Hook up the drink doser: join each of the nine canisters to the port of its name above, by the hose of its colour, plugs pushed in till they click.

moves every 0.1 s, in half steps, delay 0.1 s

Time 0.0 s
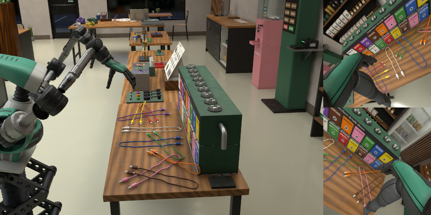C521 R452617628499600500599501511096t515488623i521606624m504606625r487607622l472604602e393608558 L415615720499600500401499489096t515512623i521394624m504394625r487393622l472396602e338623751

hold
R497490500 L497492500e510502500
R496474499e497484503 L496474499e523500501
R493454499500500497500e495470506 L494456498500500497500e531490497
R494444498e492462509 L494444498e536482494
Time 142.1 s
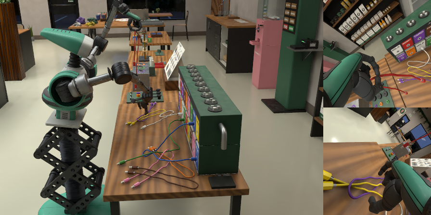C521 R466699764506596526453480586040t515509616i515585617m507543574r490541566l478540559e447609673 L457582820500600500401500487000t519462607i522447608m507455563r490457556l478458551e392603838

R485442472
R485450474
R490468481 L500500500
hold
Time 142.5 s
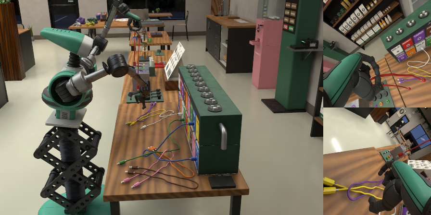C521 R464690760506596526453480586040t515509616i515585617m507543574r490540566l478539560e444600667 L457582820500600500401500486000t519462607i522447608m507455563r490457556l478458551e392603838

R498498499
hold
hold
hold
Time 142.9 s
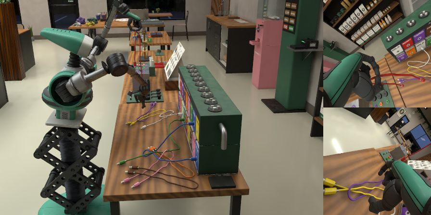C521 R464690760506596526453480586040t515509616i515585617m507543574r490540566l478539560e444600667 L457582820500600500401500486000t519462607i522447608m507455563r490457556l478458551e392603838

hold
hold
hold
hold
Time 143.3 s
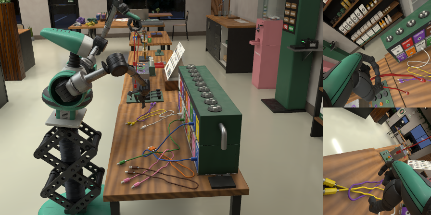C521 R464690760506596526453480586040t515509616i515585617m507543574r490540566l478539560e444600667 L457582820500600500401500486000t519462607i522447608m507455563r490457556l478458551e392603838

hold
hold
hold
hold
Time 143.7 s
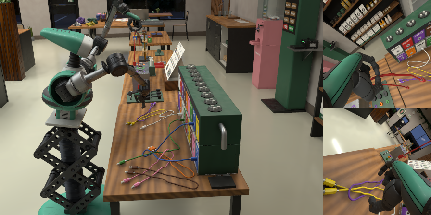C521 R464690760506596526453480586040t515509616i515585617m507543574r490540566l478539560e444600667 L457582820500600500401500486000t519462607i522447608m507455563r490457556l478458551e392603838

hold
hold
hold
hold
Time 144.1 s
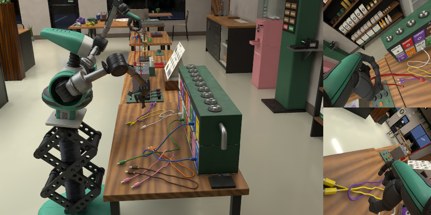C521 R464690760506596526453480586040t515509616i515585617m507543574r490540566l478539560e444600667 L457582820500600500401500486000t519462607i522447608m507455563r490457556l478458551e392603838

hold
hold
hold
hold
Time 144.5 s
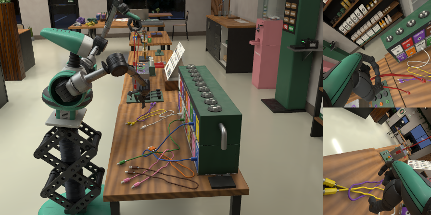C521 R464690760506596526453480586040t515509616i515585617m507543574r490540566l478539560e444600667 L457582820500600500401500486000t519462607i522447608m507455563r490457556l478458551e392603838

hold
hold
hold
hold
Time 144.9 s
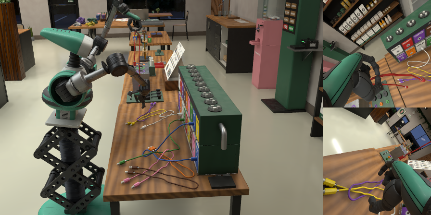C521 R464690760506596526453480586040t515509616i515585617m507543574r490540566l478539560e444600667 L457582820500600500401500486000t519462607i522447608m507455563r490457556l478458551e392603838

R485498472502514501500t501503496i500497496
R469498440502530504500t502509491i501492491e481464435
R457494407501544506500t502512491i501488492e470456405
R454490389499552507500t501511494i501489495e461464384
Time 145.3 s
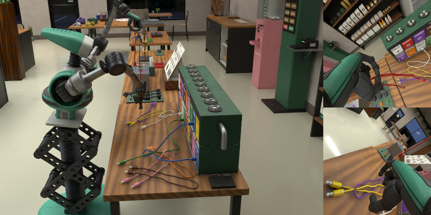C521 R459690750508597525470479593029t516517609i516577609m507543574r490540566l478539560e441595656 L457582821500600500401500487000t519462607i522447608m507455563r490457556l478458551e392603838

R460486376498558509500t501508498i501491499e452478361
R471486375498556509500t500502500e442494361
R489486407499542507500i500496500
R505490444501528506500t500499500i500498500
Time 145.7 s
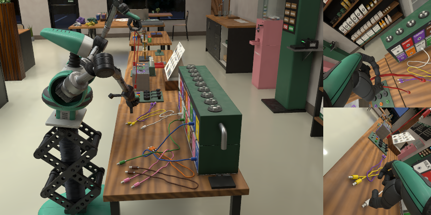C521 R452687727512597521506478597018t517523607i517568608m507543574r490540566l478539560e430593630 L457582820500600500401500487000t519462607i522447608m507455563r490457556l478458551e392603838

R515490466499518504500t500502500
R516492469497516503500t501504500e476494475
R514490467499516502500t500502499i500497499e477504465
R513492462499518502500t500502500i500500499e477518455
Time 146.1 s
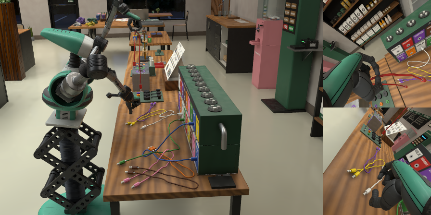C521 R456685719512597519520478595014t517525606i517566608m507543574r490540566l478539560e426593623 L457582821500600500401500486000t519462607i522447608m507455563r490457556l478458551e392603838

R518490460497518503500t500502500i500501500e476524451 L499498494
R536478447499530504500e463532438 L502500476499502502500
R560464425499546507500e446554418 L504504451496504505500
R578452409501558508500e439574413 L505504421495506506500
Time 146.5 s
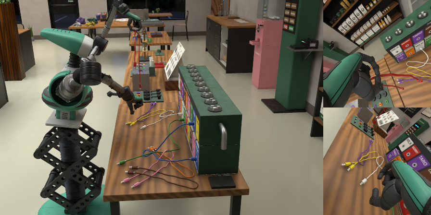C521 R463681709513598516539480590013t517527607i517567608m507543574r490540566l478539560e418600610 L458582816498600499401498488000t519462607i522447608m507455563r490457556l478458551e393602837

R583448403500560510500e448584428 L506508401494508508500
R581446399498562509500e454578443 L507510391492510509500
R574446395498562509500e461568460 L507514391492510509500
R558442389499562507500e454556465 L505514390491510508500
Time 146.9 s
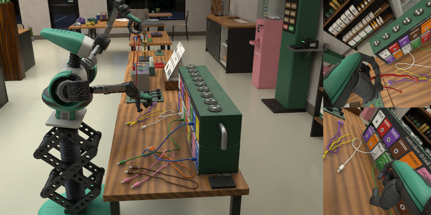C521 R478671689511599511574484566013t517527607i517567608m507543574r490540566l478539560e408616598 L459584795492600495400492494000t519462607i522447608m507455563r490457556l478458551e399599833

R537440383499562507500 L504516389491510508500t500490494
R516440378499564507500 L502516388490510509500
R500438378498562509500 L502516388491512511500e534480466
R486444376498562509500 L502516388492512509500
